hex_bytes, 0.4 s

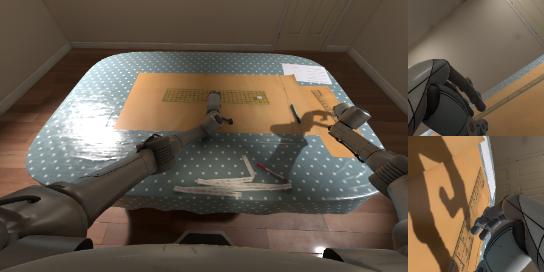R 726 645 586, 64 76 10, -2 -11 99, 59, tips 12 13 134, 25 88 135, 6 89 135, -11 43 71. L 68 631 716, 5 68 73, -2 73 -68, 11, tips 16 -36 133, 24 -62 134, 1 -65 135, -11 -46 62. Camera 663, 0 80 59, 100 0 0

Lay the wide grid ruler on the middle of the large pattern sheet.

8018017FF8008008006F57FC80C7FD80E80180080080080080080080080484080C6587CC815E81800800800800800800800800800800800800
